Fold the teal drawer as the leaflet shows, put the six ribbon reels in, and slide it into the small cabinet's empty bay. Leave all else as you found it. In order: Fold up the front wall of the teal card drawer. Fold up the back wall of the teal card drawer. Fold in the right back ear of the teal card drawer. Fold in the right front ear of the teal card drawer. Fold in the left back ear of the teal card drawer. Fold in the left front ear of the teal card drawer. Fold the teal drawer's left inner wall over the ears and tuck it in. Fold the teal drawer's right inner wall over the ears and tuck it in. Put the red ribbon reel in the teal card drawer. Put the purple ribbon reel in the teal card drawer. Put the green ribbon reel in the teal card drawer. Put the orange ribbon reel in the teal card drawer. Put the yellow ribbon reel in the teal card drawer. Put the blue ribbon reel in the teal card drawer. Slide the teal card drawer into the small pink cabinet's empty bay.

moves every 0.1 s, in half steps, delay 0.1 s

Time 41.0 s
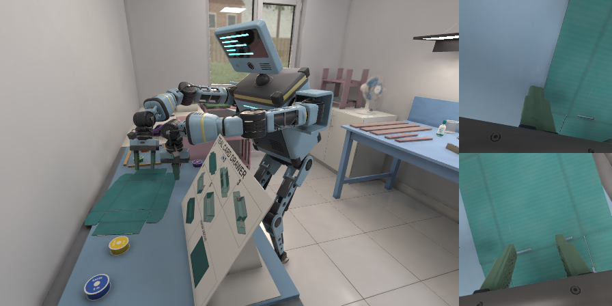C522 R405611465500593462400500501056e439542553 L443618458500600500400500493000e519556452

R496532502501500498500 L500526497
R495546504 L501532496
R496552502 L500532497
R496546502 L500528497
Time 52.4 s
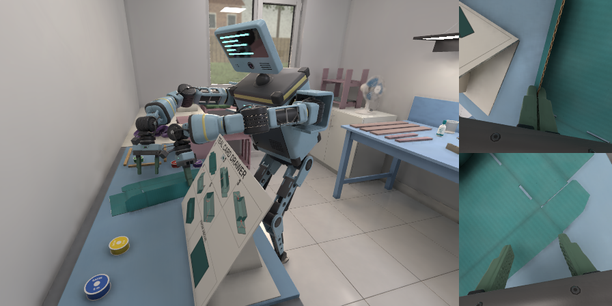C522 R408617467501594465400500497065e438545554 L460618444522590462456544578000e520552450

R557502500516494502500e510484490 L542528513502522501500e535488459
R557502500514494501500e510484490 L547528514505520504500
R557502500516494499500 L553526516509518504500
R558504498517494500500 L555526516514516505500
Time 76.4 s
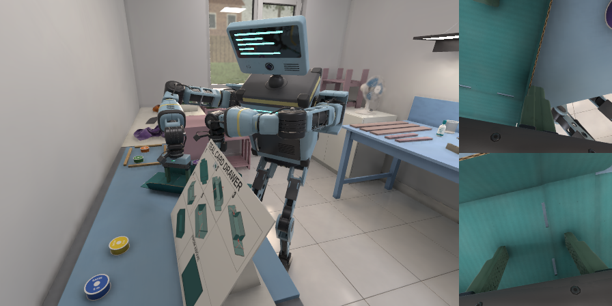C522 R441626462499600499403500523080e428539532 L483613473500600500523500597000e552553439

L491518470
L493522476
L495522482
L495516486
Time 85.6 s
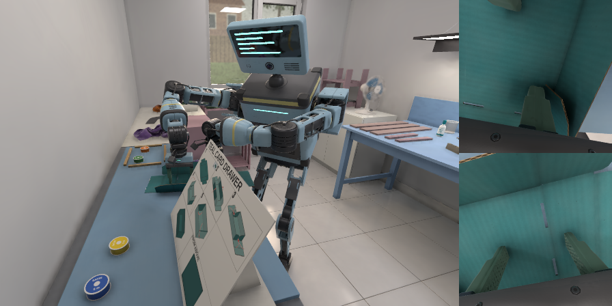C522 R444626464499600499401499487080e428539533 L480621478500600500487500599000e548565444

L525460430499500503500
L535460430500500507500
L542462430500500510500
L547468431500500510500
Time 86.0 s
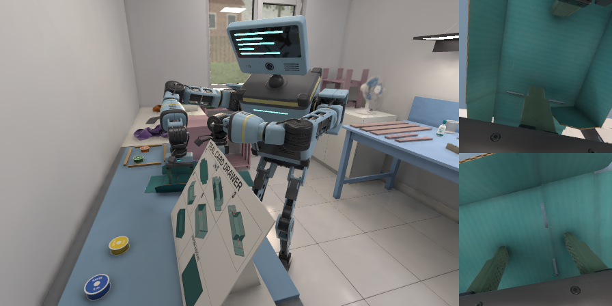C522 R444626464499600499401499487080e428539533 L486613465496600499487500599000e556561436

L550476432500500507500
L555486431499500503500e574490456
L554496434e566488465
L550502439
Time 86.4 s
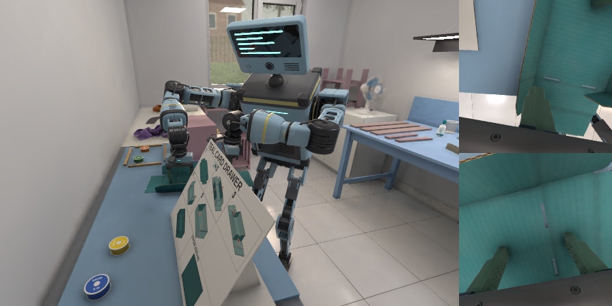C522 R444626464499600499401499487080e428539533 L498608451490600499487500599000e572559424

L540502453
L525500469
L510504483
L502504492
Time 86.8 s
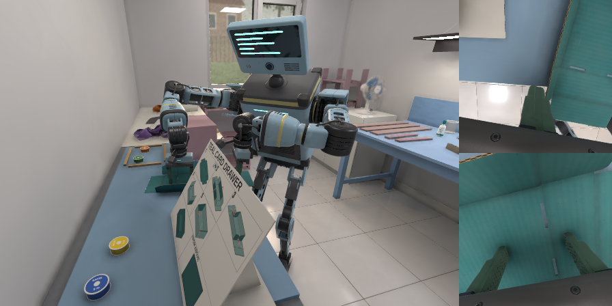C522 R444626464499600499401499487080e428539533 L506608442491600499487500599000e583559419

hold
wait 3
L496502498
L493504497
hold
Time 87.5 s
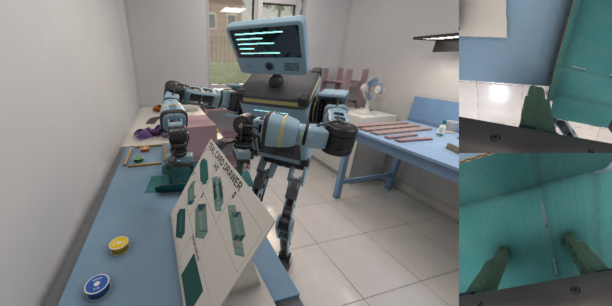C522 R444626464499600499401499487080e428539533 L507608442491600499487500599000e584559419

hold
hold
L499514496
L501528497
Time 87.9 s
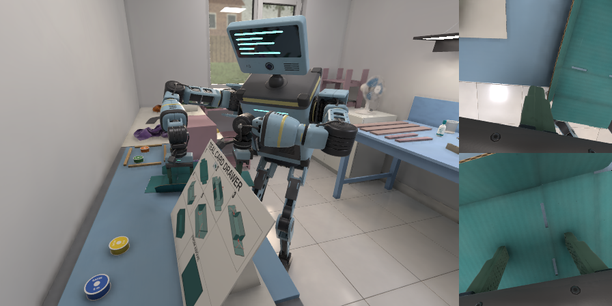C522 R444626464499600499401499487080e428539533 L506609442491600499487500599000e584559419

L502546499
L502556499
L503560498
L504552502
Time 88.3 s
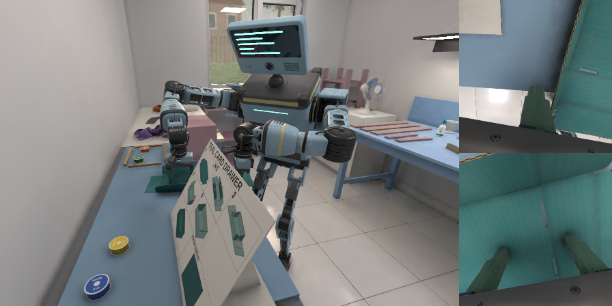C522 R444626464499600499401499487080e428539533 L508620442491600499487500599000e585566419

L501532523
L499512544
L490502556e477498509
L480498560e461494514
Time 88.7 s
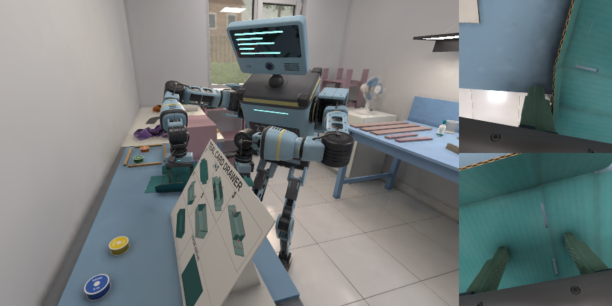C522 R444626464499600499401499487080e428539533 L508624449491600499487500599000e584568420

L467490554
L458486545
L451484531
L446486517
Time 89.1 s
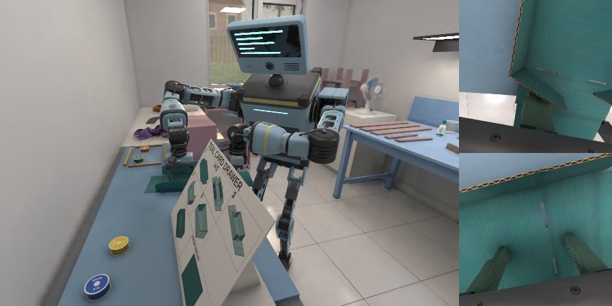C522 R444626464499600499401499487080e428539533 L501621460491600499487500599000e574567424

L445500504
L447514490
L454520478
L459520472
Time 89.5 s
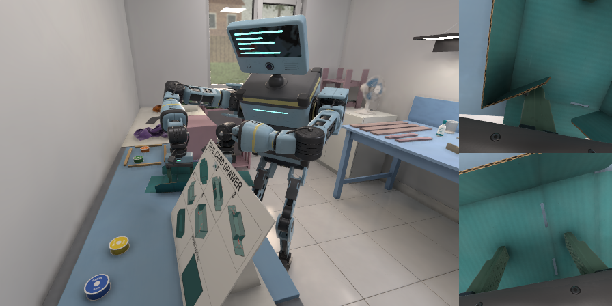C522 R444626464499600499401499487080e428539533 L489622460491600499487500599000e565567430

L468518471
L478514471
L484508480
L487504492
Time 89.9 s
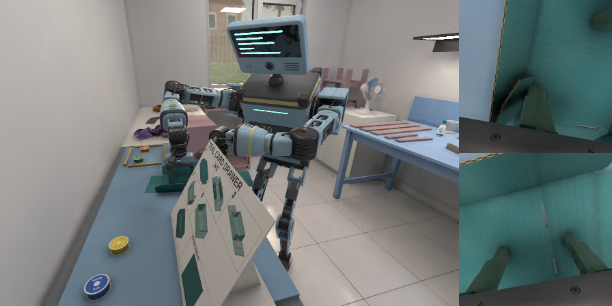C522 R444626464499600499401499487080e428539533 L484625455491600499487500599000e561568433

L487498513499498503500
L487494533e488492508
L484490547499500506500e484490511
L480488552498500508510e485494513
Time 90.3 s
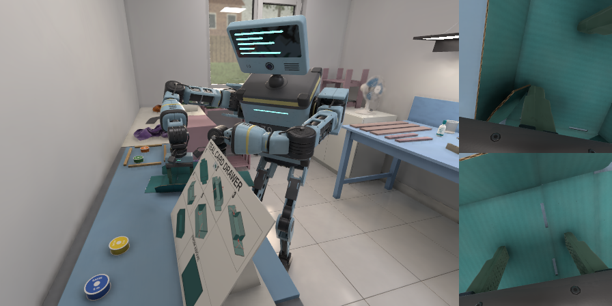C522 R444626464499600499401499487080e428539533 L481623461488599498486500599000e558567435

L483492543500500510500
L489500530500500507537
L500512514501500504500
L507522503501500502535
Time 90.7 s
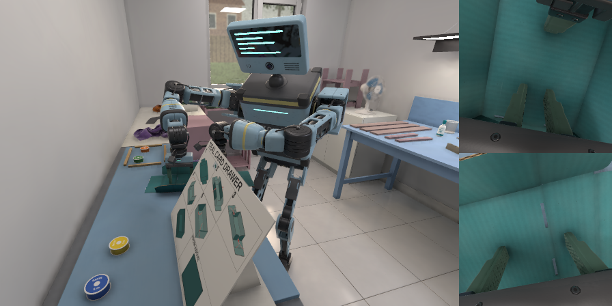C522 R444626464499600499401499487080e428539533 L479622469483599497487500599032e557567436

L506532498
L503536498
L502528499
hold
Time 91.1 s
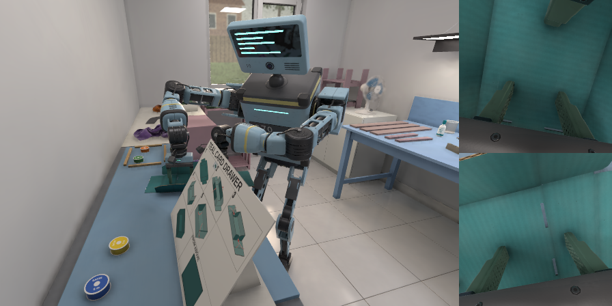C522 R444626464499600499401499487080e428539533 L480626469481598497486500599060e558570436

hold
R498512501
R497492502502500499470
R487462513
R476436526499500498460
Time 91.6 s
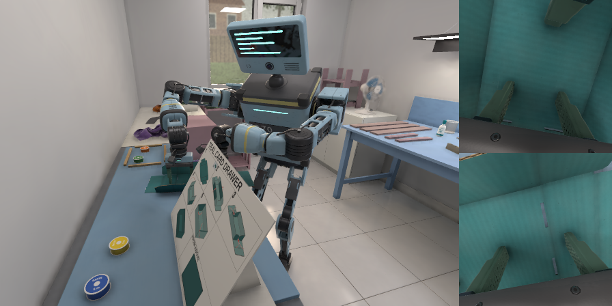C522 R443625464500600500401500487081e427539533 L480626469482598497486500599060e558570436

R467432540502498499460
R460440547502498499460
R455456558500500500463e483504577 L502528499
R450478568
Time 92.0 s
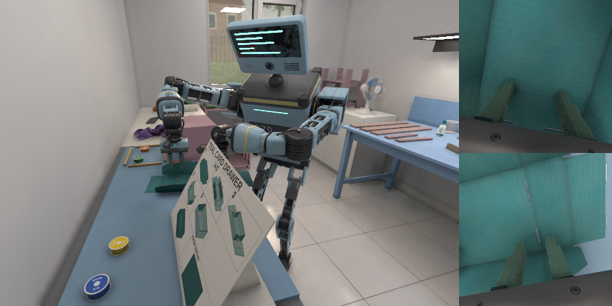C522 R436609474500600500401500487015e423535551 L480626469482598497486500599060e558570436

R449494574
R451506570
R461534553
R474560530
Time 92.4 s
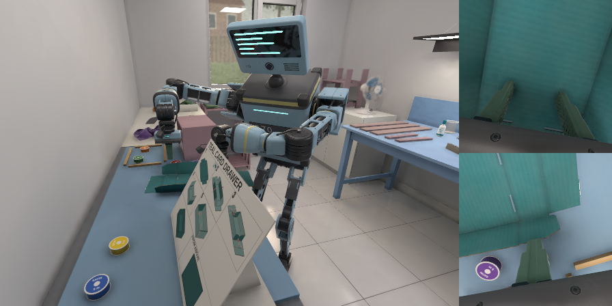C522 R426608489500600500401500487000e422538564 L480626469482598497486500599060e558570436

R486572507
R494566492
R498540470e497518463
R498514451
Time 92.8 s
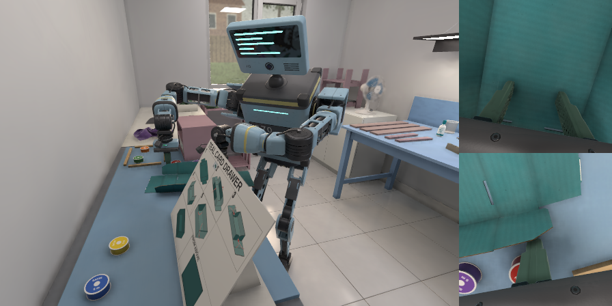C522 R423623492500600500401500487000e421545563 L480626469482598497486500599060e558570436

R505502441
R516498435
R528492442
R538486452
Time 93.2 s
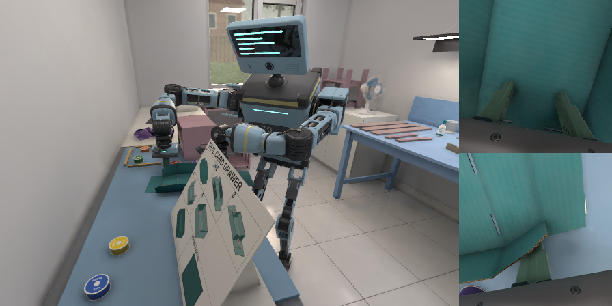C522 R425623480500600500401500487000e421544553 L480626469482598497486500599060e558570436

R545484467
R549486479e507484478
R549500493e506486484
R549514505e501500494
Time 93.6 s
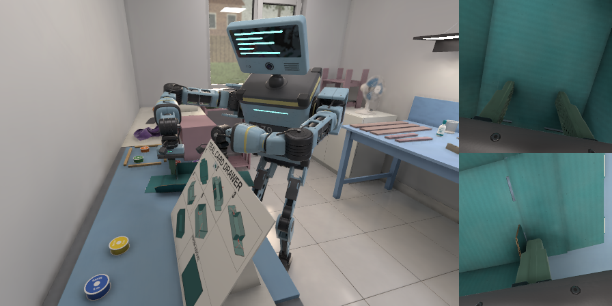C522 R436619472500600500401500487000e423541545 L480626469482598497486500599060e558570436

R544520518e498508504
R535518527e498502508
R526516528
R517514525
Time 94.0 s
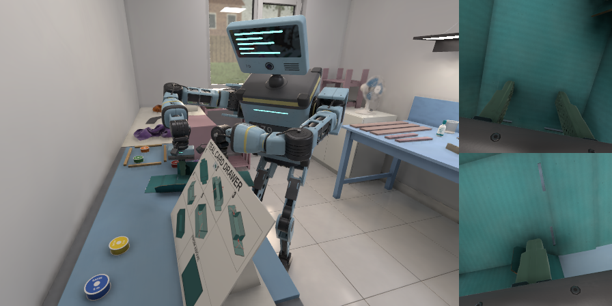C522 R445623476500600500401500487000e423542546 L480626469482598497486500599060e558570436

R512508514
R508504504
R503502501
hold
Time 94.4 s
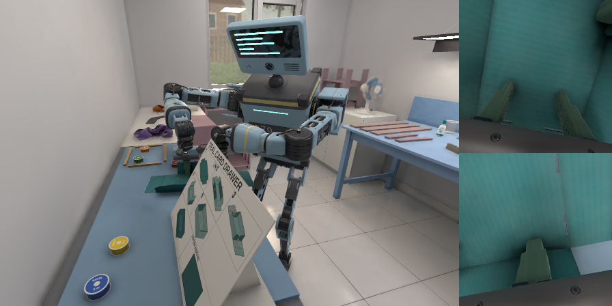C522 R448624480500600500401500487000e423543548 L480626469482598497486500599060e558570436

hold
hold
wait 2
R497504499
hold
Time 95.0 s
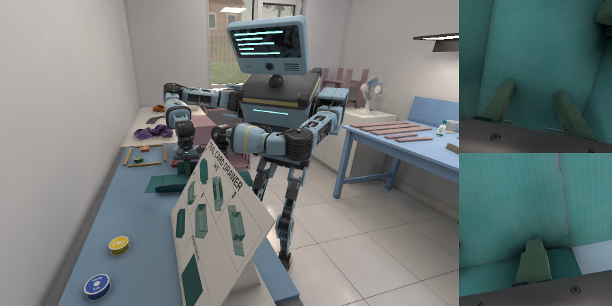C522 R448624480500600500401500487000e423543548 L480626469482598497486500599060e558570436

R497502499
hold
hold
R499494484
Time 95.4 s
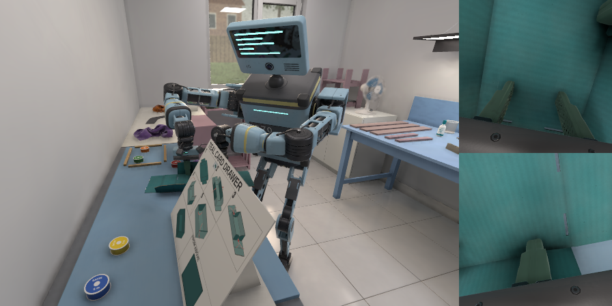C522 R448624480500600500401500487000e423543548 L480626469482598497486500599060e558570436

R500484468
R499472450
R496464435
R490460425
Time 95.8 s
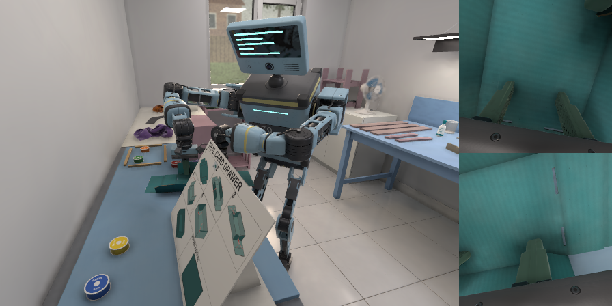C522 R448618470500600500401500487000e425541540 L480626469482598497486500599060e558570436

R480462424
R471464423e525486444
R466468422
R461476418500500500500
